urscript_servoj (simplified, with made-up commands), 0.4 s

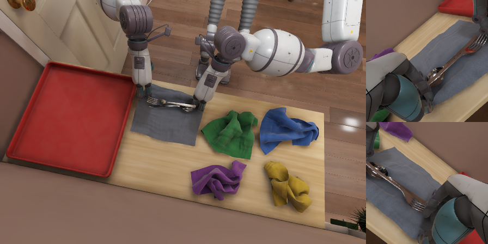R joints 42 61 -17 125 43 -71 36, 634 -344 33, 2 0 -100, 100 8 2, 29, tips 21 33 153, 30 83 154, 6 83 154. L joints 84 20 -71 113 26 -90 63, 650 -129 19, 0 0 -100, -97 25 0, 0, tips 21 -51 151, 30 -68 154, 6 -65 152. Torso joints 400. Base. Camera 980 -177 765, -29 -1 -96, -14 99 3
right: servoj([0.7260, 1.0672, -0.3035, 2.1810, 0.7418, -1.2450, 0.6289])
right: rq_move(192)
right: set_thumb([0.021, 0.033, 0.153])
right: set_index([0.030, 0.083, 0.154])
right: set_middle([0.006, 0.083, 0.154])
left: servoj([1.4609, 0.3472, -1.2425, 1.9661, 0.4497, -1.5781, 1.1062])
left: rq_move(255)
left: set_thumb([0.021, -0.051, 0.151])
left: set_index([0.030, -0.068, 0.154])
left: set_middle([0.006, -0.065, 0.152])
set_torso([0.400])
set_base([0.000, 0.000, 0.0000])

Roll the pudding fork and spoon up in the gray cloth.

right: servoj([0.7346, 1.0626, -0.3054, 2.1724, 0.7486, -1.2511, 0.6267])
right: rq_move(182)
right: set_thumb([0.021, 0.031, 0.153])
right: set_index([0.030, 0.085, 0.155])
right: set_middle([0.006, 0.085, 0.154])
left: servoj([1.4599, 0.3465, -1.2442, 1.9629, 0.4500, -1.5767, 1.1051])
left: set_thumb([0.024, -0.071, 0.143])
left: set_index([0.029, -0.053, 0.148])
left: set_middle([0.006, -0.062, 0.151])
